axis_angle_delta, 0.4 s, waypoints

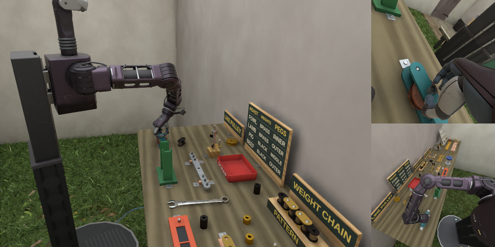R 413 -77 38, 0 0 -100, -99 -17 0, 14, tips 14 20 90, 14 58 91, 6 36 62, -8 34 55, -18 33 50. Base. Camera -120 -1154 593, 49 79 -37, 85 -53 0

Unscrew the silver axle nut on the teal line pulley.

position: 0.1 0.0 0.0; rotation: 0.00 0.00 -1.00 54.3; gripper: 1.4; thumb: 0.0 -0.1 0.0; index: 0.0 0.0 0.0; middle: 0.0 0.0 0.0; ring: 0.0 0.0 -0.1; little: 0.0 0.0 -0.1
base: 0.0 0.0 0.0
